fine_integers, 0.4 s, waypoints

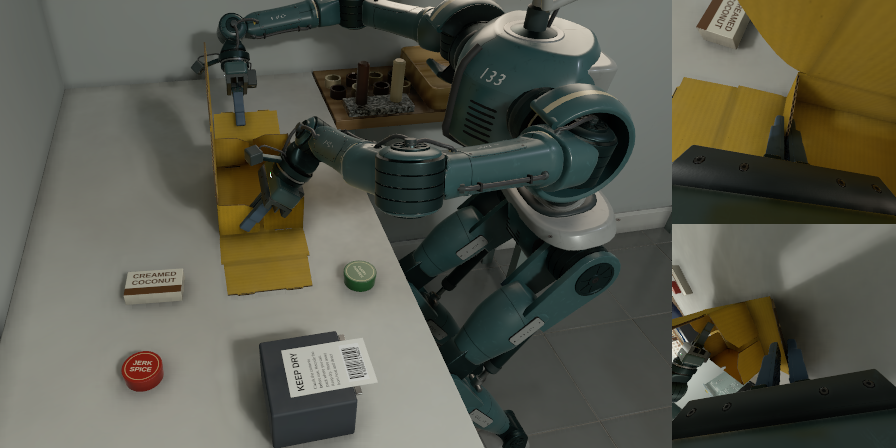R 515 -313 44, 2 64 -77, -2 -77 -64, 12. L 537 33 28, 62 -1 -79, -2 -100 0, 3. Base. Camera 585 904 718, -19 -76 -62, -98 22 3
51521,-31305,4441,-24441,309,-99,1156,53656,3326,2825,29627,-274,10240,258,0,0,0

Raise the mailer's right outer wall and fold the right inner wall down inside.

51569,-31208,4489,-24501,303,-61,20,53574,3219,2120,29597,-366,10200,319,-1,-8,-3
